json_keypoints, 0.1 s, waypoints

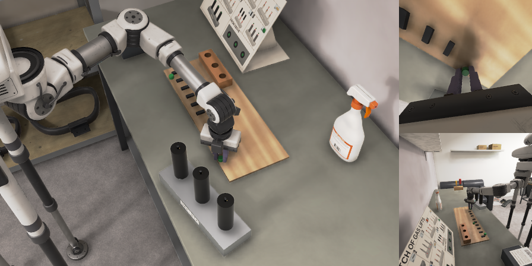R 690 -181 24, 0 1 -100, 73 -68 -1, 17. Base. Camera 318 -953 1209, 23 58 -78, 91 -42 -4
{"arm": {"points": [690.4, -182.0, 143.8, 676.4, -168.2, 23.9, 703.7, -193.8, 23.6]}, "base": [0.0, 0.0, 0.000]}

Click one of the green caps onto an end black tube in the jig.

{"arm": {"points": [687.4, -187.4, 173.5, 679.6, -180.2, 53.6, 694.2, -193.8, 53.5]}, "base": [-0.7, -0.1, 0.000]}
